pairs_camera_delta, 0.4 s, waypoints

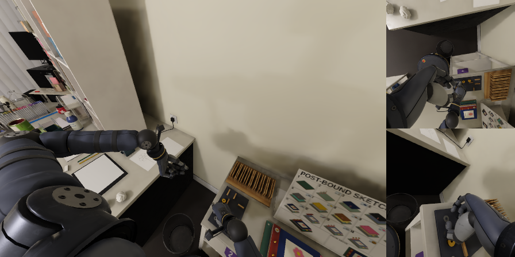R 120 463 671, 0 77 64, -25 -62 74, 15, tips 17 26 107, 17 68 108, 6 43 74, -10 41 66, -21 39 59. L -42 181 572, 87 44 24, 48 -64 -60, 17, tips 15 -31 125, 24 -62 126, 6 -63 125, -10 -40 66, -21 -39 60. Base. Camera 809, 0 -77 -64

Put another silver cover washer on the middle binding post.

R: position x=+0 y=+16 z=+13 rotation rx=+0.4 ry=+0.0 rz=+0.0 thumb thumb_x=+0 thumb_y=+0 thumb_z=+0 index index_x=+0 index_y=+0 index_z=+0 middle middle_x=+0 middle_y=+0 middle_z=-1 ring ring_x=+0 ring_y=+0 ring_z=+0 little little_x=+0 little_y=+0 little_z=-1 | L: grip=-1 thumb thumb_x=+1 thumb_y=-1 thumb_z=-1 index index_x=+0 index_y=+0 index_z=+0 middle middle_x=+0 middle_y=+0 middle_z=+0 ring ring_x=+0 ring_y=+0 ring_z=+0 little little_x=+0 little_y=+0 little_z=+0
